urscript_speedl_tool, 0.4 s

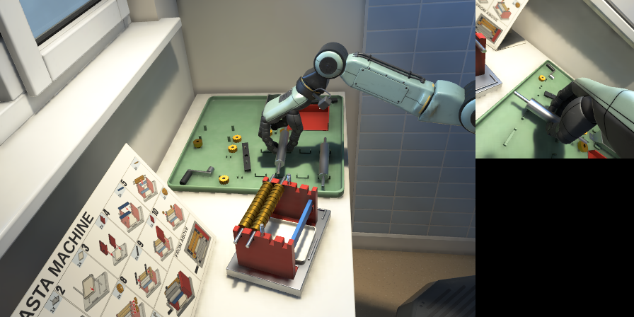R 46 652 934, 0 100 0, -98 0 19, 19, tips 20 37 148, 31 75 150, 8 76 150, -13 50 68. Base. Camera 720, -7 59 81, 99 11 0

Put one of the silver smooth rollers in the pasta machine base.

speedl(in_tool([0.036, -0.004, -0.050, -0.06, 0.00, 0.03]), a=5)
rq_move(246)
set_thumb([0.000, 0.000, 0.000])
set_index([0.000, 0.000, 0.000])
set_middle([0.000, 0.000, 0.000])
set_ring([0.000, 0.000, 0.000])
set_base([0.000, 0.000, 0.000])
